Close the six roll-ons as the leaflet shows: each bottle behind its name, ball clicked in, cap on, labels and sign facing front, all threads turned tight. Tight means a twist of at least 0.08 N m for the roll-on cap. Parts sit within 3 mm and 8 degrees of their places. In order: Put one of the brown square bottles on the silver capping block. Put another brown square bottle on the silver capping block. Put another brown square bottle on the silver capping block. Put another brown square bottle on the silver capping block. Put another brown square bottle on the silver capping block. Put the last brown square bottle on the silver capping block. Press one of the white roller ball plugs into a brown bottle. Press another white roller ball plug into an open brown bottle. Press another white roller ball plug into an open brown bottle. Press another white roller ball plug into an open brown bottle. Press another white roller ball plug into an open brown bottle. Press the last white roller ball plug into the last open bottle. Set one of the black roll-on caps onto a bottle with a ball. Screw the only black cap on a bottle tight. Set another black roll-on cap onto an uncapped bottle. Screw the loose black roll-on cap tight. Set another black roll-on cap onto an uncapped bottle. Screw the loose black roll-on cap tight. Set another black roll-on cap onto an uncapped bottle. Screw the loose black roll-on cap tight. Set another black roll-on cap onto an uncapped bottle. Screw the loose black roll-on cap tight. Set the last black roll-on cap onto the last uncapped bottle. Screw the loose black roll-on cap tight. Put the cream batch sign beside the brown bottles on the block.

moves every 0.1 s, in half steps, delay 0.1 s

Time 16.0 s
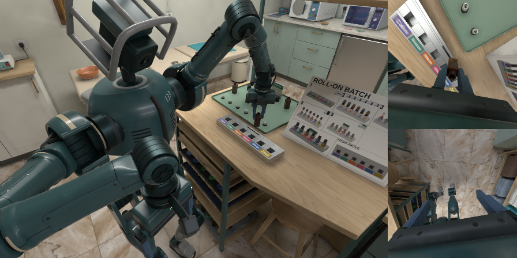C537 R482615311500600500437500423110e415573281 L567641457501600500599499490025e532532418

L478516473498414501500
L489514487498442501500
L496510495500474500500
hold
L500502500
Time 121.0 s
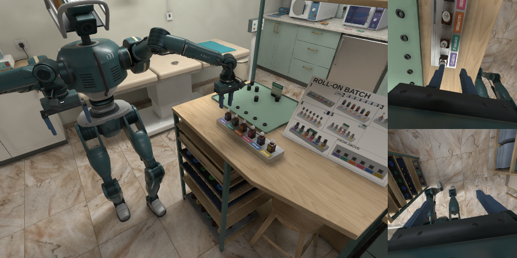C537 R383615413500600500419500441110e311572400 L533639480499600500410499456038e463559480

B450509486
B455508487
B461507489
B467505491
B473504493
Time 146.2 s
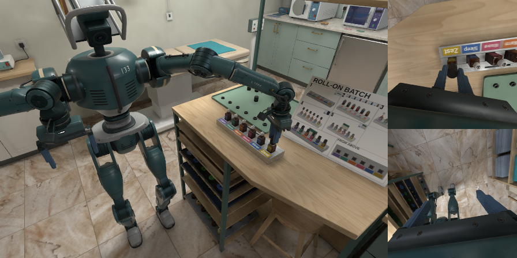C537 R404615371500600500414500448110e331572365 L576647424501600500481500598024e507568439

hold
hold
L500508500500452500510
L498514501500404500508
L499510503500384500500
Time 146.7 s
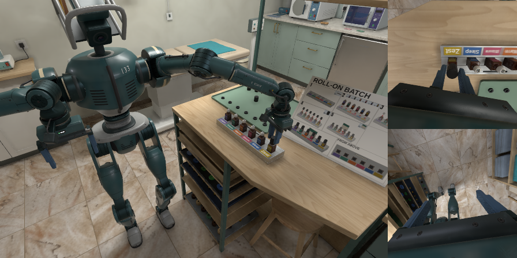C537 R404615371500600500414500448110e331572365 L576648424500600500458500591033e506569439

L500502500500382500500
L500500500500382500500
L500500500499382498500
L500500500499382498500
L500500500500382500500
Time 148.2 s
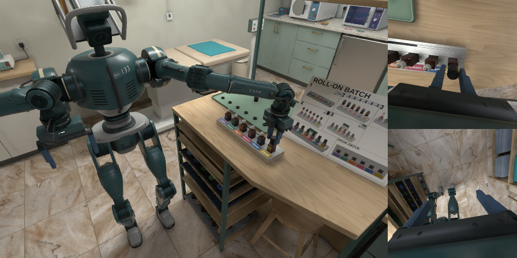C537 R404615371500600500414500448110e331572365 L576649424500600500553500415032e502580432

L500500500500382500500
L500500500500382500500
L500500500500380500500
L502500499500380500500
L500500500500382500500e500502500
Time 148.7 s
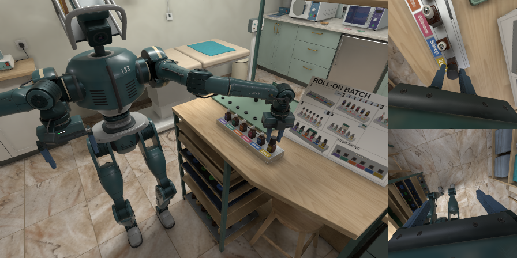C537 R404615371500600500414500448110e331572365 L576649424500600500600500508032e502583431

L501500502500382500500
L501500502500380500500
L500500500500390500500
L500500500500428500500
hold
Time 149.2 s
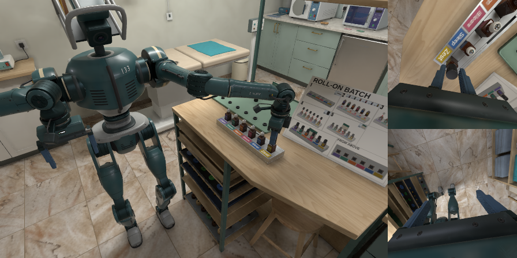C537 R404615371500600500414500448110e331572365 L576649424500600500545500590032e502585431

L500500500
hold
L500500500500508500468
L500500500500548500500
L500500500500592500500
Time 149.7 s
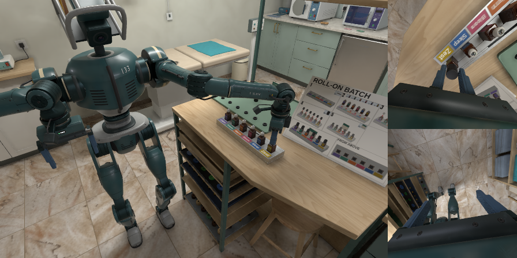C537 R404615371500600500414500448110e331572365 L576649424500600500546500589026e502585431

L500502500500614500500
L500502500500618500500
L500502500500620500500e503484503
L500502500500618500500
L500502500500618500500
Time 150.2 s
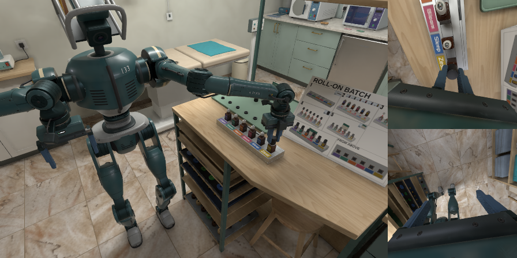C537 R404615371500600500414500448110e331572365 L576649424500600500600500506024e502583431

L500502500500620500500
L500502500501618502500
L500502500501620502500
L500502500501620502500
L500502500500620500500
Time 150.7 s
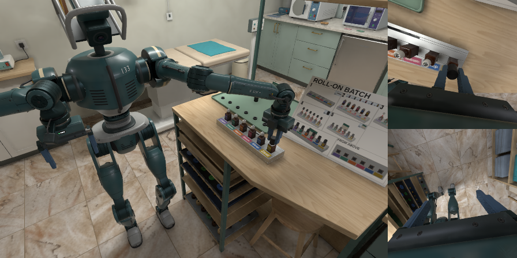C537 R404615371500600500414500448110e331572365 L576649424500600500551500414024e503580432

L498502501500618500500
L498502501500618500500
L500502500501618502500
L501502502501618502500
L501502502500618500500
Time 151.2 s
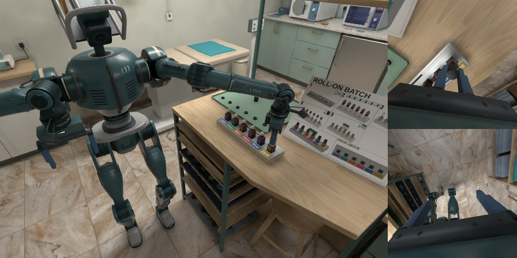C537 R404615371500600500414500448110e331572365 L576649424500600500448500415024e503578433

L499502503502618499500e504482507
L500502500502618499500
L501502502501618502500
L501502502501620502500
L501502502500620500500
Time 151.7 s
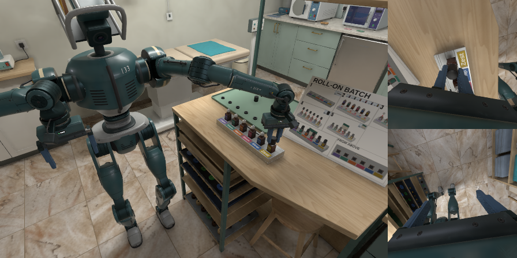C537 R404615371500600500414500448110e331572365 L576649424500600500400500506024e505574435

L500502500500620500500
L500504500500618500500
L500504500500618500500
L500504500500608500500
L500504500500570500500
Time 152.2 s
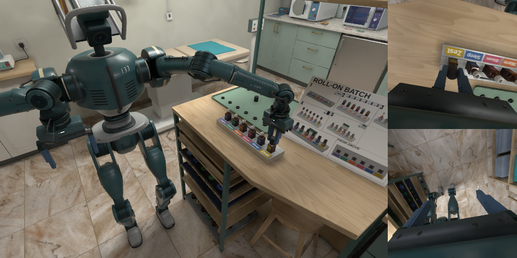C537 R404615371500600500414500448110e331572365 L576650424500600500459500591024e506571438

hold
hold
hold
L500500500500500500500
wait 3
L500502500500450500510
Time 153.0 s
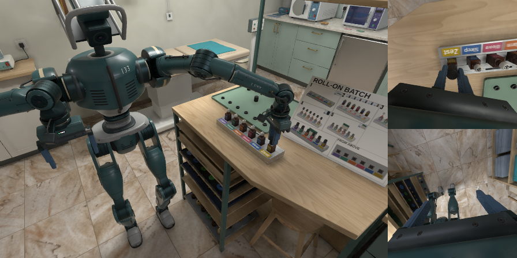C537 R404615371500600500414500448110e331572365 L576650424500600500479500598024e506569438

L500502500500402500508
L500502500500380500500
L501500497500380500500
L502500499500382500500
L500500500500382500500
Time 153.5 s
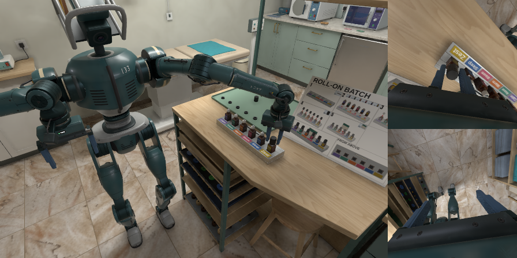C537 R404615371500600500414500448110e331572365 L576650424500600500411500545032e505573436

L500500500500382500500
L500500500502380499500
L500500500502380499500
L500500500499382498500
L500500500499380498500
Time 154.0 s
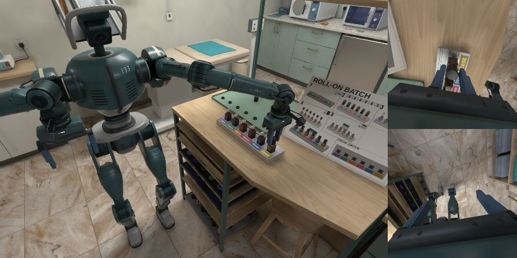C537 R404615371500600500414500448110e331572365 L576650424500600500419500442032e504577434

L500500500500380500500
L500500500500380500500e499506498
L502500499500382500500
L500498500500382500500
L500500500500380500500
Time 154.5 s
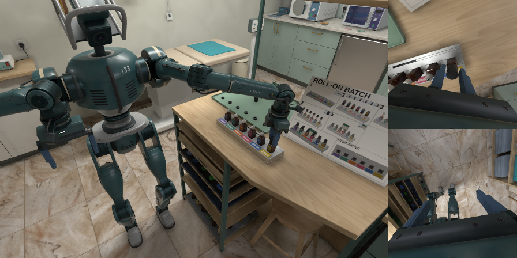C537 R404615371500600500414500448110e331572365 L576650424500600500503500400032e503579433

L500500500500380500500
L500500500500380500500
L500500500500380500500
L500500500502380499500
L500500500500382500500
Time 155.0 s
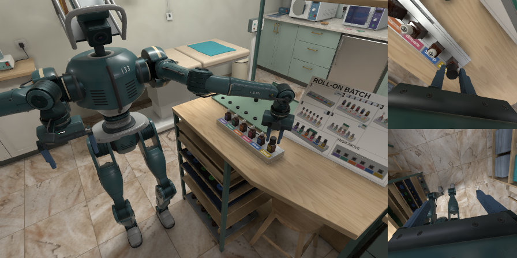C537 R404615371500600500414500448110e331572365 L576650424500600500594500467032e502582432

L500500500500380500500
L500500500500380500500
L500500500500380500500e500500500
L500500500500382500500
L501500502500390500500
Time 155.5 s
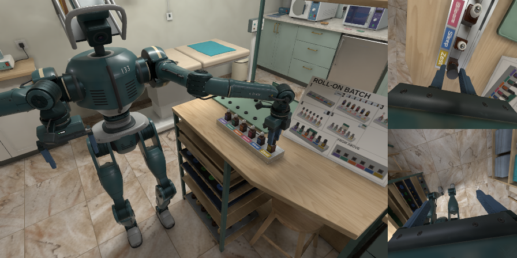C537 R404615371500600500414500448110e331572365 L576650424500600500580500561032e502584431

L500502500500430500500
L500500500500472500500
hold
hold
L502500499500546500468
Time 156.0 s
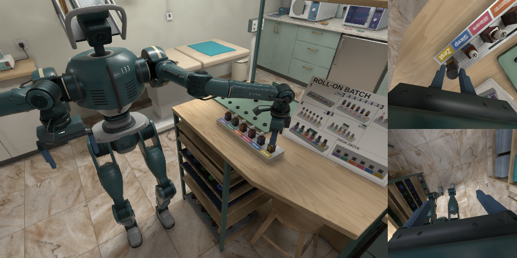C537 R404615371500600500414500448110e331572365 L576650424500600500538500593032e502585431

L502502499500592500500
L500502500500608500500
L500502500500610500500
L500502500500610500500
L500502500500614500500
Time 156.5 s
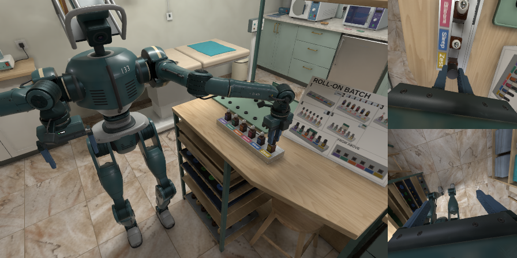C537 R404615371500600500414500448110e331572365 L576650424500600500594500535024e502584431

L501502502500612500500
L501502502500610500500e501486504
L501502502500612500500
L501502502502614499500
L500502500502612499500
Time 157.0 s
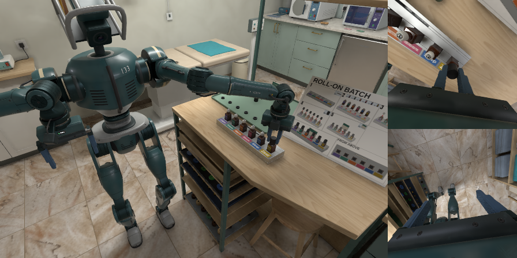C537 R404615371500600500414500448110e331572365 L576650424500600499578500437024e503582432

L500502500502610499500
L501502502500612500500
L501502502500614500500
L501502502500612500500
L502502499502610499500
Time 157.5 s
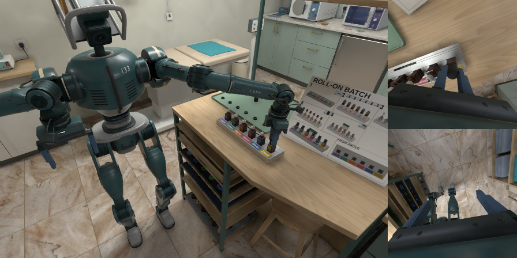C537 R404615371500600500414500448110e331572365 L576650424500600500487500401024e503580432

L502502499502610499500
L502502499500612500500e504486507
L501502502500612500500
L500502500500608500500
L500502500500590500500
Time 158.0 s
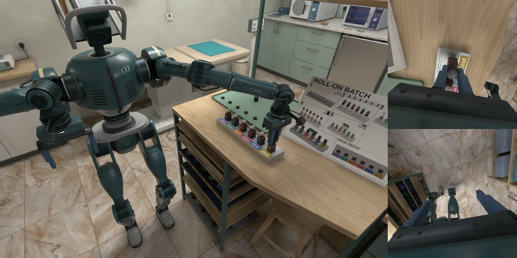C537 R404615371500600500414500448110e331572365 L576650424500600500409500459024e504577434

L500502500500568500500
L500502500500556500500
L500502500500554500500
L500502500500552500500
L500504500500550500500
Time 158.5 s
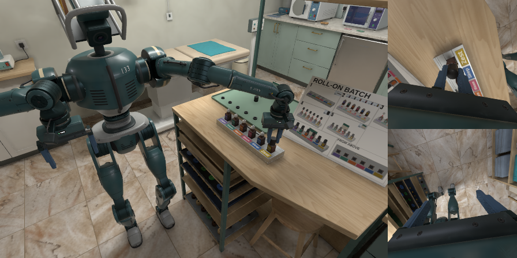C537 R404615371500600500414500448110e331572365 L576650424500600500402501518024e504575435

L500502500500540500500
L500500500500490500500
hold
hold
hold
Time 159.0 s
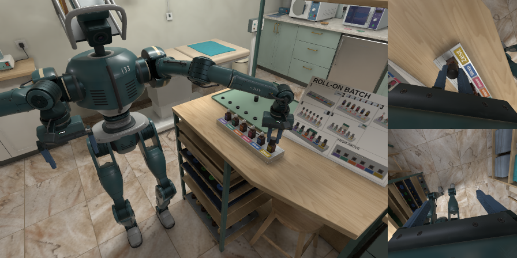C537 R404615371500600500414500448110e331572365 L576650424501600500404501527024e504574435

hold
L500500500500500500514
hold
hold
hold
L500496500
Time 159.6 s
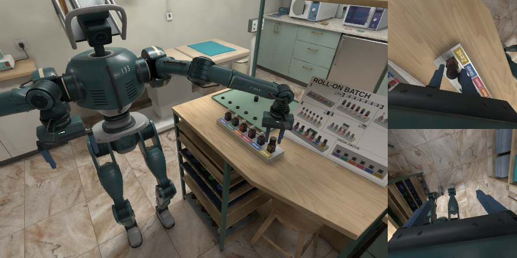C537 R404615371500600500414500448110e331572365 L576650424501600500404501527038e504574435

L500484500
L501468502501496502500
L501454515501480502500
L503450535500462500500
L507464571500442500500
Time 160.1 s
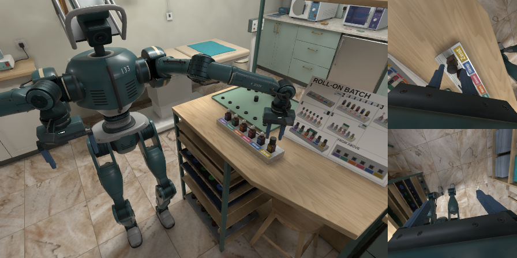C537 R404615371500600500414500448110e331572365 L576646425500600500403500524038e504571435

L509480602500428500500
L512494625500420500500
L512498629500420500500
L511500633500420500500
L512500631500422500500
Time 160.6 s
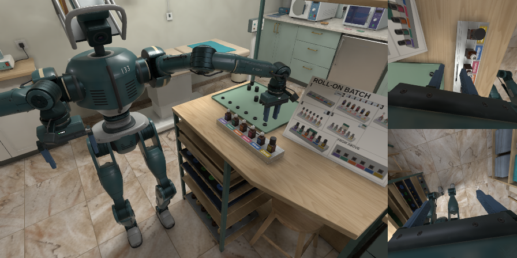C537 R404615371500600500414500448110e331572365 L579639452500600500410500457038e507566440

L512502631501420502500
L513502633503420501500
L512502631502422499500
L511500633502420499500
L511502632500422500500
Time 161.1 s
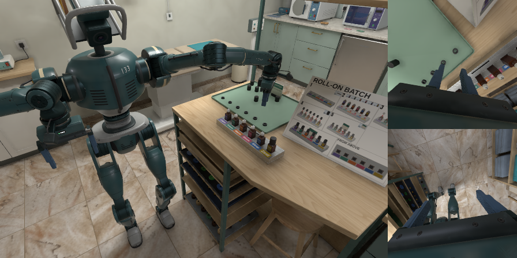C537 R404615371500600500414500448110e331572365 L582639488500600500462500408038e518567453

L512506631500422500500
L513512633502420499500
L514518628503420501500
L512532623500420500500
L511546614500420500500
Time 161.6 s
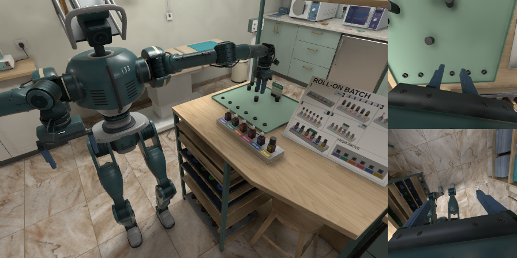C537 R404615371500600500414500448110e331572365 L585640519500600500527500404038e530573474

L510556585502420499500
L506558555502424499500
L503548527502440499500
L501532510502458499500
L501514502502478499500
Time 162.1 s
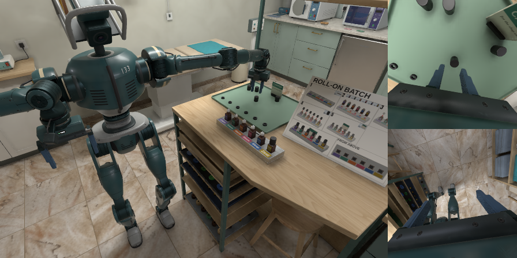C537 R404615371500600500414500448110e331572365 L587654543499600499586500449038e534584492

hold
hold
L506508500499500498500
L511518501
L509532501
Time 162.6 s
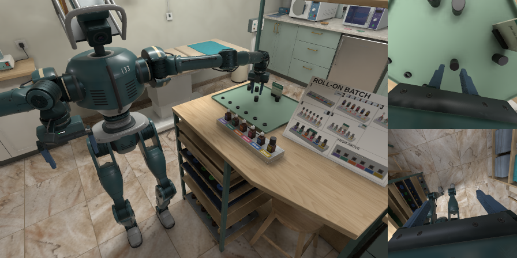C537 R404615371500600500414500448110e331572365 L587657543500600500591500458038e534586493

L504538501
L500532500
L500520500
L500512500
L500508500
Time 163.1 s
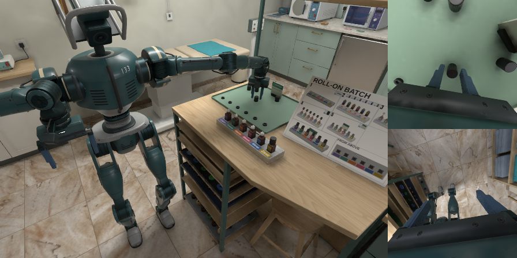C537 R404615371500600500414500448110e331572365 L589665543500600500591500458038e534590495

hold
hold
hold
L500500500500502500462
hold
L500500500500500500500
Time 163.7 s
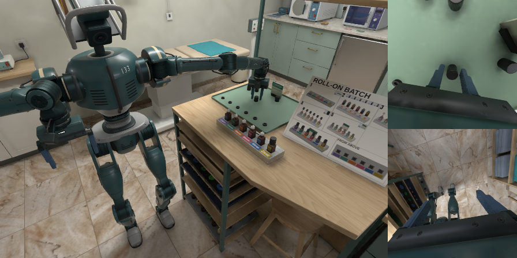C537 R404615371500600500414500448110e331572365 L588666543500600500590500457036e534590495

hold
hold
hold
L500492500
L500476500500498500500
L499452490500486500500
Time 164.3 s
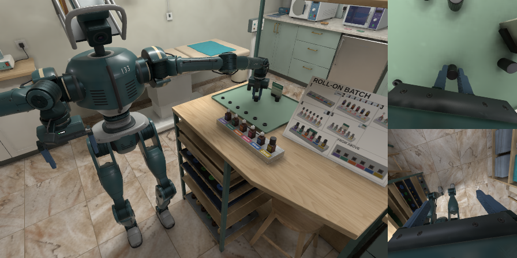C537 R404615371500600500414500448110e331572365 L588666543500600500590500457024e534590495

L495424474500470500500
L488412447500456500500
L483416417501450502500
L479428395501448502500
L475446382501446502500
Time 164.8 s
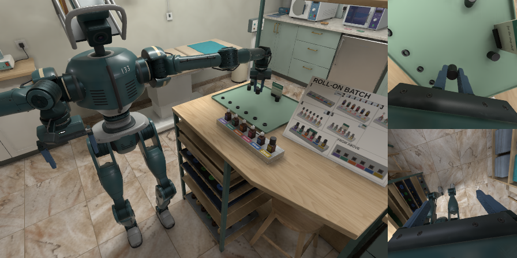C537 R404615371500600500414500448110e331572365 L587649536501600500598499480024e533580481

L472460374498444501500
L473472370499446503500
L473480370499446503500
L473488370501446502500
L474492367500446500500
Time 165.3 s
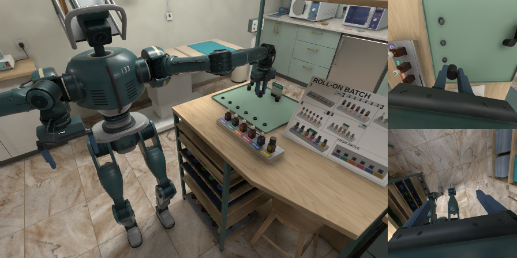C537 R404615371500600500414500448110e331572365 L580636500501600500594499533024e521575454

L473496370498448501500
L473498370498446501500
L476498371501446502500
L475500369501446502500
L474502374498446501500
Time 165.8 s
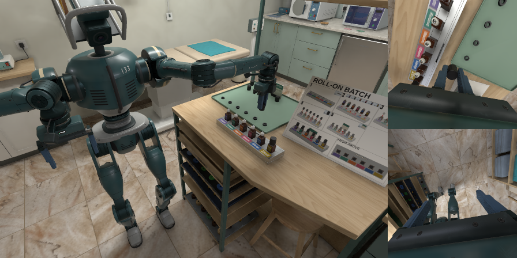C537 R404615371500600500414500448110e331572365 L573635465500600501567499574024e504577434

L477506387497446499500
L482514409498446501500
L489520436500450500500
L494522464500460500500
L497518484500472500500
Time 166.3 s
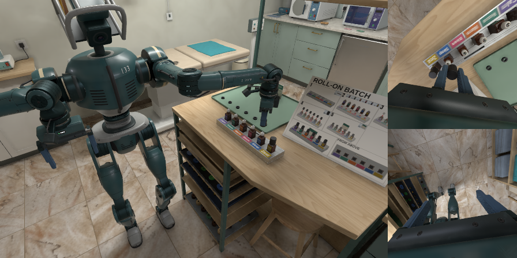C537 R404615371500600500414500448110e331572365 L567638438500600500525500597024e493581426

L501510496
L499506498
hold
hold
hold
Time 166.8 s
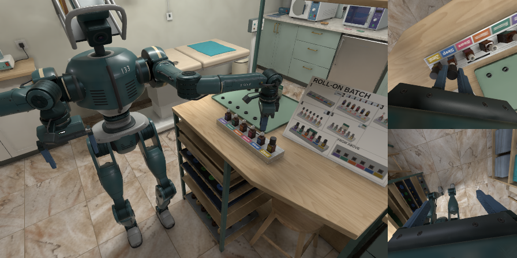C537 R404615371500600500414500448110e331572365 L567640436500600500513500599024e493583426

L503508501
L503518501498500501500
L503526501
L500528500
L500524500
L500518500
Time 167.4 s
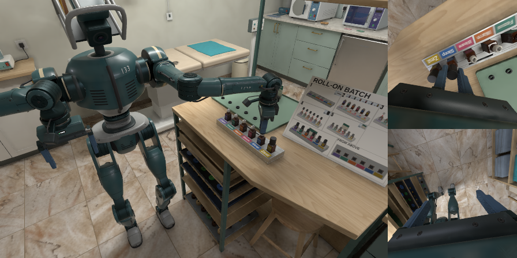C537 R404615371500600500414500448110e331572365 L567645436500600500513501599024e493585426

L500514500e500502500
L500512500e503498501
hold
L500512500501508502500
L500512500501548502500
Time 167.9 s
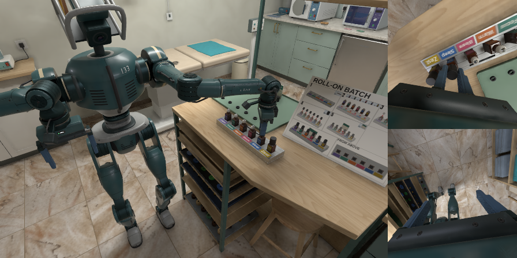C537 R404615371500600500414500448110e331572365 L567647436501600499513500599024e493586426

L500512500501592502500
L499512498500614500500
L499506498500620500500
L499506498500622500500
L499506496498620501500
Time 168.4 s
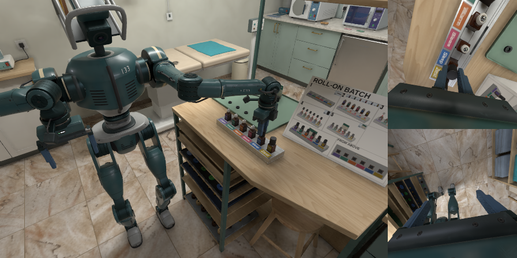C537 R404615371500600500414500448110e331572365 L567648437501600500579499562024e494585426

L497506497499622503500
L496506495499622503500
L496506495499622503500
L494506496499622503500
L495506497501620502500e501486502
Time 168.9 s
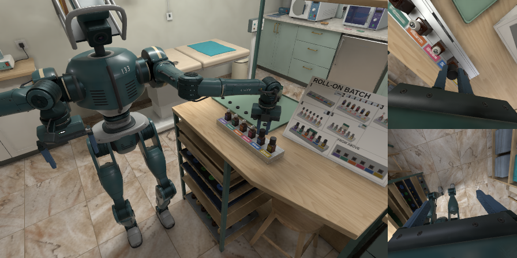C537 R404615371500600500414500448110e331572365 L568648437501600500591499458024e494584426

L495506497501620502500
L495506497501620502500
L495508497501622502500
L496508499501620504500
L496508499499620504500
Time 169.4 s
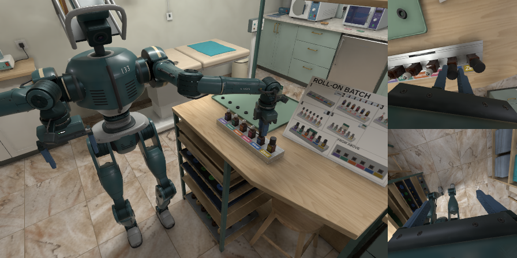C537 R404615371500600500414500448110e331572365 L568648436502600500504500400024e494581426

L496508499499620504500
L494508500499622503500
L494508500501622502500
L494508500501620502500
L496508499501620504500
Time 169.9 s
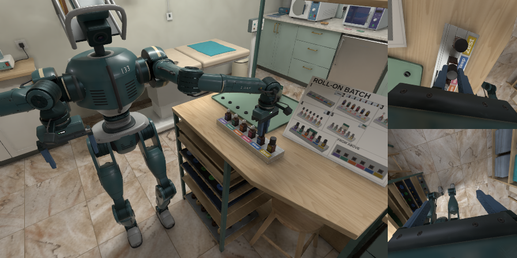C537 R404615371500600500414500448110e331572365 L568648436502600499419501442024e494579427

L496508499501618504500
L496508499501620504500
L494508500501622504500
L494508500501622504500e510480509
L496508501499612504500e510480511
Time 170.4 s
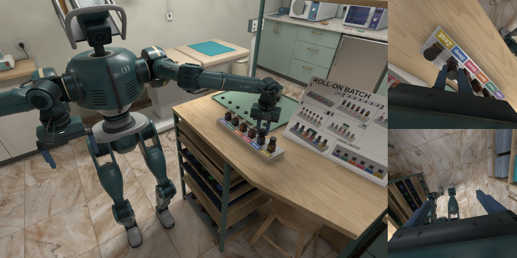C537 R404615371500600500414500448110e331572365 L568649436502600500416502555024e494576428

L496506501499570504500
L496506501501528504500
hold
hold
L500500500500500500500
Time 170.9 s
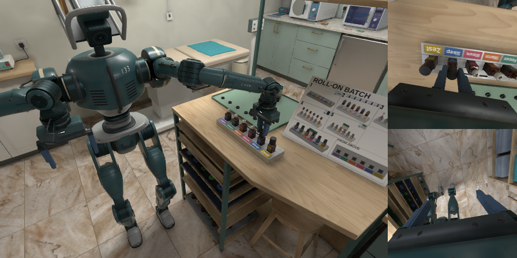C537 R404615371500600500414500448110e331572365 L568649436502600500457501590024e495573429

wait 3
L498504501499450503510
L498506501499400503508
L498504501501380502500
L499500498500380500500
L500500500500380500500
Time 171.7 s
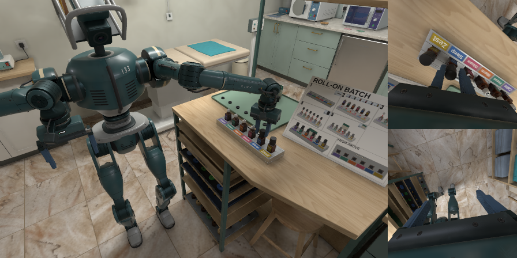C537 R404615371500600500414500448110e331572365 L567649436500600500415500552032e495576428

L500500500500380500500
L501500502500380500500
L500500500500380500500
L500500500500378500500
L499500498500380500500
